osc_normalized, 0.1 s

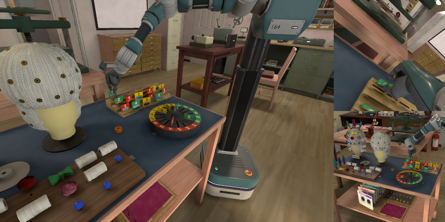R 214 -764 86, -5 -9 -99, -56 -82 11, 6, tips 15 32 124, 16 62 125, 6 44 74, -10 40 66, -22 39 59. Base. Camera 943 -396 414, -86 -9 -50, -13 99 4

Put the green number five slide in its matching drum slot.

[0.001, 0.001, -0.003, 0.000, 0.000, 0.000, 1.00, 0.000, 0.000, 0.000, 0.000, 0.000, 0.000, 0.000, 0.000, 0.000, 0.000, 0.000, 0.000, 0.000, 0.000, 0.000, 0.000, 0.000, 0.000]
